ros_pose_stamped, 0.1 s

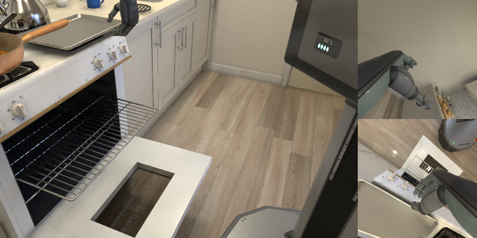R 468 -770 1002, 59 -58 -56, -40 40 -83, 21, tips 18 36 148, 25 75 149, 5 75 149, -15 76 145, -33 78 130. L 661 506 1102, 93 -37 3, -38 -93 4, 114, tips 18 13 147, 25 -124 148, 5 -124 149, -15 -125 145, -33 -123 122. Camera 663 385 1340, -32 -76 -56, -93 37 3
right_pose: {position: {x: 0.4676, y: -0.7703, z: 1.0023}, orientation: {x: -0.339, y: 0.816, z: -0.432, w: 0.179}}
right_gripper: {position: 0.0211}
right_thumb: {thumb_x: 0.0176, thumb_y: 0.0362, thumb_z: 0.1483}
right_index: {index_x: 0.0249, index_y: 0.0750, index_z: 0.1491}
right_middle: {middle_x: 0.0048, middle_y: 0.0752, middle_z: 0.1495}
right_ring: {ring_x: -0.0148, ring_y: 0.0758, ring_z: 0.1448}
right_little: {little_x: -0.0330, little_y: 0.0783, little_z: 0.1300}
left_pose: {position: {x: 0.6613, y: 0.5059, z: 1.1020}, orientation: {x: 0.685, y: -0.120, z: 0.702, w: 0.151}}
left_gripper: {position: 0.1142}
left_thumb: {thumb_x: 0.0179, thumb_y: 0.0126, thumb_z: 0.1470}
left_index: {index_x: 0.0251, index_y: -0.1241, index_z: 0.1484}
left_middle: {middle_x: 0.0047, middle_y: -0.1245, middle_z: 0.1491}
left_ring: {ring_x: -0.0149, ring_y: -0.1252, ring_z: 0.1447}
left_little: {little_x: -0.0334, little_y: -0.1230, little_z: 0.1224}

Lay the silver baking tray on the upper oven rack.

right_pose: {position: {x: 0.4707, y: -0.7734, z: 1.0001}, orientation: {x: -0.339, y: 0.817, z: -0.430, w: 0.180}}
right_gripper: {position: 0.0210}
right_thumb: {thumb_x: 0.0180, thumb_y: 0.0363, thumb_z: 0.1475}
right_index: {index_x: 0.0249, index_y: 0.0752, index_z: 0.1490}
right_middle: {middle_x: 0.0049, middle_y: 0.0744, middle_z: 0.1490}
right_ring: {ring_x: -0.0148, ring_y: 0.0757, ring_z: 0.1448}
right_little: {little_x: -0.0330, little_y: 0.0782, little_z: 0.1300}
left_pose: {position: {x: 0.6613, y: 0.5058, z: 1.1020}, orientation: {x: 0.685, y: -0.120, z: 0.703, w: 0.151}}
